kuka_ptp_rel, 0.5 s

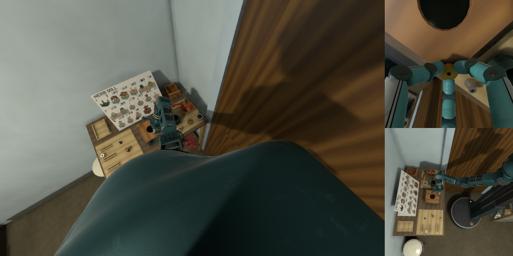R joints 17 33 53 34 -105 62, 521 -73 909, 2 -1 -100, 25 -97 2, 18, tips 0 -17 151, 15 9 151, -15 9 152. Torso joints 828. Base. Camera 84 -34 1702, 38 -25 -89, -55 -84 0

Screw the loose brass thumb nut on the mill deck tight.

PTP_REL {A1 -0.26, A2 -13.40, A3 21.45, A4 -0.84, A5 28.51, A6 49.34}
GRIP(2.6)
